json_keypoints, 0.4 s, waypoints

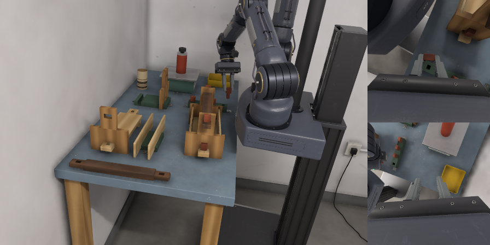R 266 -467 334, 38 22 -90, 50 -86 0, 36. L 242 -184 127, -20 41 -89, 91 42 -2, 23. Base. Camera 128 1218 647, 19 -87 -46, -97 -25 7
{"right": {"points": [220.9, -493.3, 441.6, 252.4, -442.7, 333.7, 280.4, -490.8, 333.7]}, "left": {"points": [266.5, -233.3, 234.2, 261.4, -175.5, 127.0, 222.3, -193.4, 127.8]}, "base": [0.0, 0.0, 0.000]}

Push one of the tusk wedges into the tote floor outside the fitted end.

{"right": {"points": [220.9, -492.9, 441.8, 252.3, -442.5, 333.9, 280.3, -490.6, 333.9]}, "left": {"points": [280.4, -126.2, 290.6, 241.2, -87.3, 183.6, 228.3, -102.7, 184.6]}}
